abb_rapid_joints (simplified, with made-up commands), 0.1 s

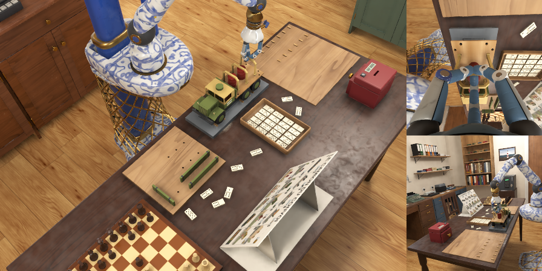R joints -19 30 29 104 -22 57 92, 396 271 178, -1 -13 -99, 84 -54 6, 4, tips 0 -9 145, 6 1 145, -12 7 147. Torso joints 530. Base. Camera 1156 -804 1398, -42 42 -80, 76 65 -6
MoveAbsJ [-19.3,30.0,28.9,104.0,-22.4,57.2,92.0], v10, fine, tool0;
g_MoveTo 3.6;
Set_thumb [0.0,-9.3,144.8];
Set_index [6.0,1.1,145.4];
Set_middle [-12.2,6.8,147.1];
Set_torso [530.0];
Set_base [0.0,0.0,0.0];

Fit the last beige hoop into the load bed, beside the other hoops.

MoveAbsJ [-19.5,30.4,28.7,104.2,-22.7,56.6,92.1], v20, fine, tool0;
g_MoveTo 0.0;
Set_thumb [0.0,-1.2,140.8];
Set_index [-6.7,-0.6,138.8];
Set_middle [4.8,-4.6,136.0];
